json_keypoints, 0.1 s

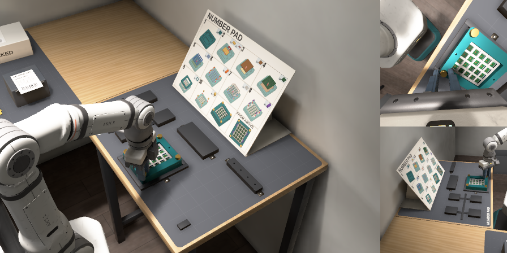R 315 158 47, 0 -1 -100, 64 77 -1, 21. Camera 134 -634 985, 27 67 -69, 93 -38 0
{"arm": {"points": [315.4, 159.2, 166.6, 301.8, 142.5, 46.8, 328.1, 174.3, 46.5]}}

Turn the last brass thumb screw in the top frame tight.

{"arm": {"points": [315.1, 159.4, 167.6, 311.0, 138.2, 47.7, 318.9, 178.6, 47.4]}}
